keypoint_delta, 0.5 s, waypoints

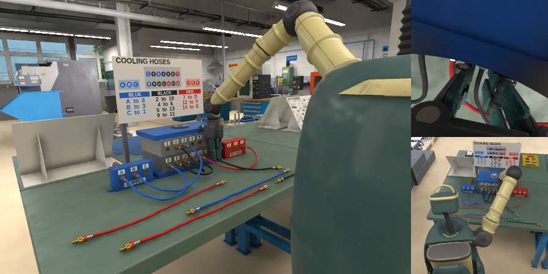R 31 330 1132, 0 100 0, 77 0 63, 21. Base. Camera 391, -1 21 98, 100 3 0

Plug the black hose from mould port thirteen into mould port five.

R533470486457500491543500512 B500500500
